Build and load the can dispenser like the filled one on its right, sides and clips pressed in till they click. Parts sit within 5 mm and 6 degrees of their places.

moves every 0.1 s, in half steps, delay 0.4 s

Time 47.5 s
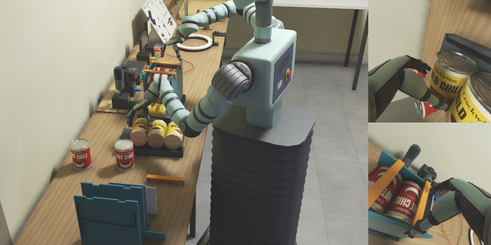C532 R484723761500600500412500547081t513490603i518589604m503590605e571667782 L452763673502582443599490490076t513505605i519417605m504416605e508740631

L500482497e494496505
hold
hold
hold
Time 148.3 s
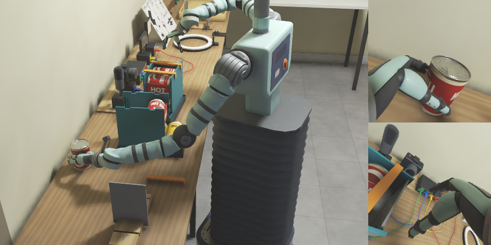C532 R485723786500600500412500547081t513490603i518589604m503590605e573668807 L394775631469547583593500536081t512510603i518411604m503410605e501739612

Lt500498501i500505501m500503500
Lt500492501i500511501m500508500
Lt500488501i500514501m500512500
Lt500488501i500512500m500512500
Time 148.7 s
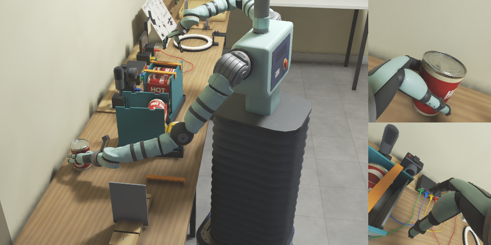C532 R486723786500600500412500547081t513490603i518589604m503590605e573667807 L393777634469547582593500536081t512510603i518411604m503410605e498738615

Lt501500501i500501500m500503500
Lt501482504i499513502m500505500
Lt501465501i499525500m500511500
Lt502448495i499535497m501516499
L503492500i499534496
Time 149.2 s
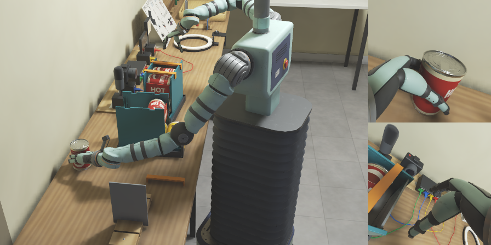C532 R486723786500600500412500547081t513490603i518589604m503590605e573667807 L393777634469547582593500536077t512508603i518418605m503418605e498738615

L500478500t503451494i499536495m501518498
L500462500t504451493
L503458500
L506464499
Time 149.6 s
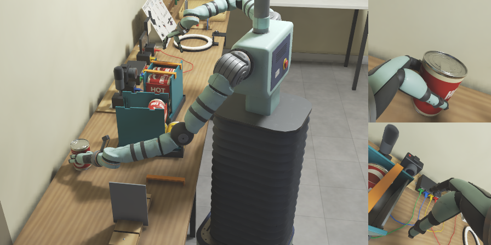C532 R486723786500600500412500547081t513490603i518589604m503590605e573667807 L393777634468547582593500536069t512502606i518421605m503420606e498738615

L506476499
L503486500
hold
Lt507452494m500519498
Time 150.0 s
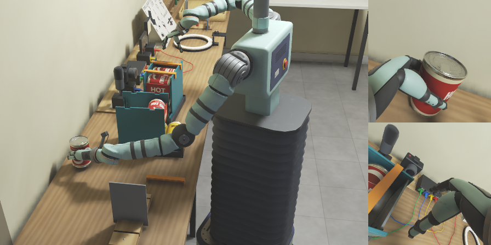C532 R485723786500600500412500547081t513490603i518589604m503590605e573667807 L392772634469547582593500536068t510501605i518421605m503420605e500738613

hold
hold
L504492501
L505492503
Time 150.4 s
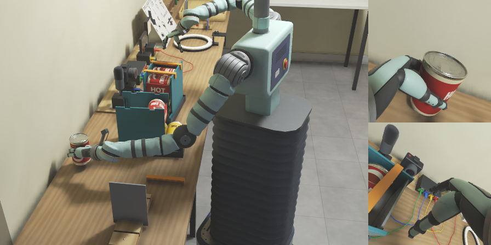C532 R485723786500600500412500547081t513490603i518589604m503590605e573667807 L393769634469547582593500536068t510501605i518421605m503420605e501739612

hold
hold
hold
L510484514496506499500
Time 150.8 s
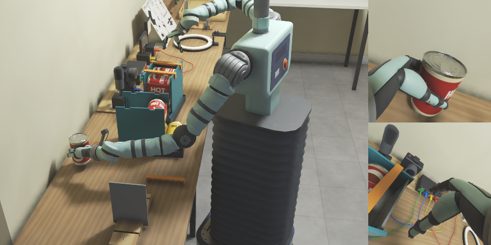C532 R485723786500600500412500547081t513490603i518589604m503590605e573667807 L393769634469547582593500536068t512501606i517421605m502421606e501739612

L515470530490514497500
L521456550482524497500
L526446567478534497500t504452494m501518498
L529438580473542493500
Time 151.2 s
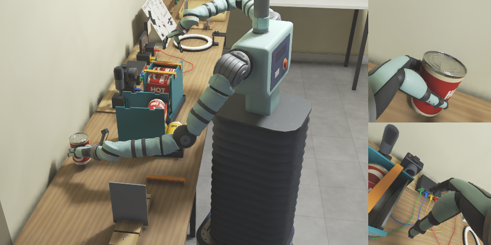C532 R485723786500600500412500547081t513490603i518589604m503590605e573667807 L393769635469547582594500535068t512501606i517421605m502421606e501739612

L530432585470546491500e457468506
L530434583467550491500
L528436581467552491500
L529436580467550491500
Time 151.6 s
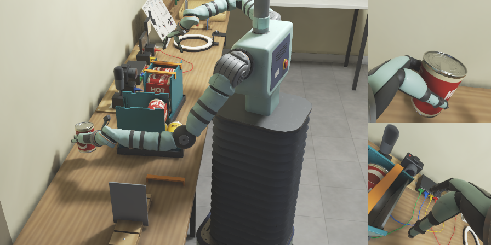C532 R486723786500600500412500547081t513490603i518589604m503590605e573667807 L398761648488560579599500515068t512502606i517421605m502421606e501738610

L530438578466548493500t503453494i500537494
L530438578460540501500
L532436579454528509500
L534436580451518517500
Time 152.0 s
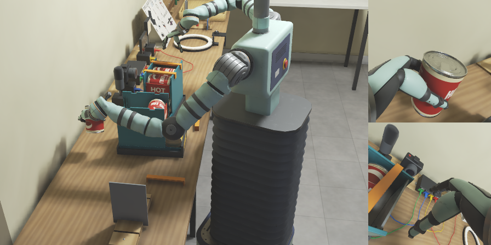C532 R485723786500600500412500547081t513490603i518589604m503590605e573667807 L405749666519578560597492479068t512501606i517421605m502421606e490730612

L537436583449512523500
L539438587449512527500e475460580
L541438588449512527500
L541436591449510527500
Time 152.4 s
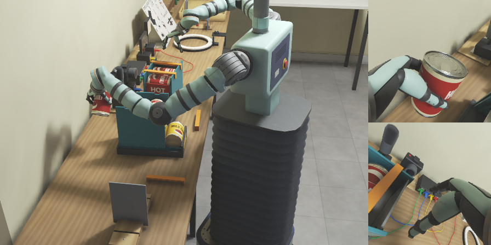C532 R485723786500600500412500547081t513490603i518589604m503590605e573667807 L411738682528593525590483459068t512502605i518421605m503421606e479718621

L541436588451508527500
L536444577460508521500
R504496498 L532454562470506515500
L524466542479504512500
